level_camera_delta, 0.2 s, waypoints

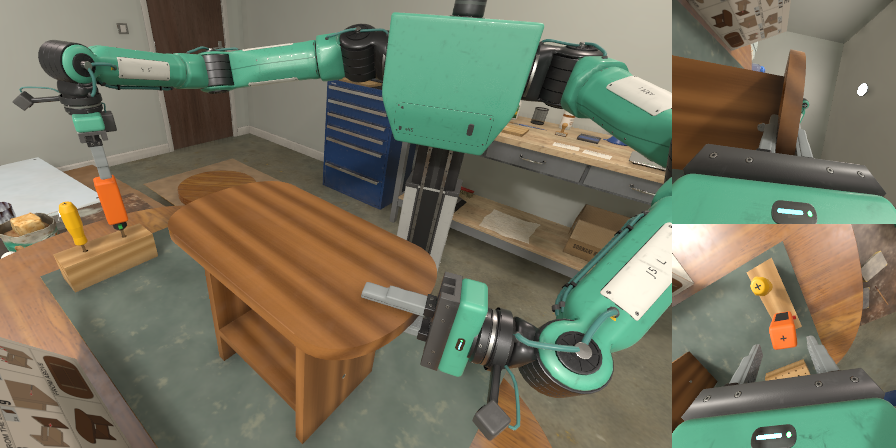R -489 326 713, 0 100 1, -57 0 82, 66. L 63 301 313, -93 0 35, 0 -100 0, 18. Base. Camera 772, 3 53 85, 100 -6 0

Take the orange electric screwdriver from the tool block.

R497521498500500500500 L500506500500500500482 B500500501
